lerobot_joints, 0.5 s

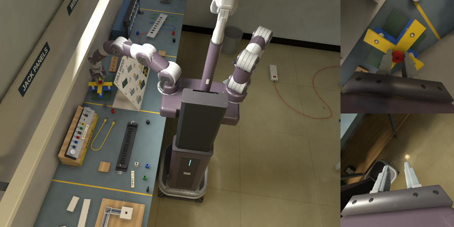R joints 26 0 62 119 108 30 -1, 305 -186 193, 34 37 -87, 73 -68 -1, 36. L joints 71 63 20 55 1 41 -38, 231 673 107, 1 0 -100, -55 84 0, 27. Torso joints 853. Base. Camera -970 136 1553, 57 2 -82, 11 -99 6
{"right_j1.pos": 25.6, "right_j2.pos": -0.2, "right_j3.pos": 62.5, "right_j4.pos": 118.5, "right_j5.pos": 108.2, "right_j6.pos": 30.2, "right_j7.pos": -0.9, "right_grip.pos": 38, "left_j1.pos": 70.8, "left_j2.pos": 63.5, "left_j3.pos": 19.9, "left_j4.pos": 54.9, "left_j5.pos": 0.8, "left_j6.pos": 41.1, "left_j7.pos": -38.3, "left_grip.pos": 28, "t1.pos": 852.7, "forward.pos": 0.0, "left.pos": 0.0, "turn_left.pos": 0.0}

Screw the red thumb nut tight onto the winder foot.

{"right_j1.pos": 25.7, "right_j2.pos": -0.2, "right_j3.pos": 62.5, "right_j4.pos": 118.6, "right_j5.pos": 108.2, "right_j6.pos": 30.2, "right_j7.pos": -0.9, "right_grip.pos": 38, "left_j1.pos": 70.7, "left_j2.pos": 63.5, "left_j3.pos": 19.9, "left_j4.pos": 54.9, "left_j5.pos": 0.4, "left_j6.pos": 41.1, "left_j7.pos": -51.3, "left_grip.pos": 12, "t1.pos": 852.7, "forward.pos": 0.0, "left.pos": 0.0, "turn_left.pos": 0.0}
